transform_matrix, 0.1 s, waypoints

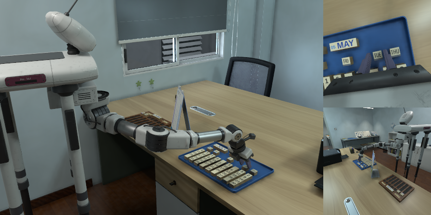R 895 -282 786, 45 12 -88, 26 -97 0, 35. Base. Camera 64 -1351 1558, 33 88 -34, 93 -36 -3
matrix: 0.853 0.260 0.452 0.895 0.231 -0.966 0.118 -0.282 0.467 0.004 -0.884 0.786; gripper: 0.035
base: 0.000 0.000 0.000

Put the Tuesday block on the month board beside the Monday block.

matrix: 0.853 0.259 0.453 0.895 0.231 -0.966 0.117 -0.282 0.468 0.005 -0.884 0.778
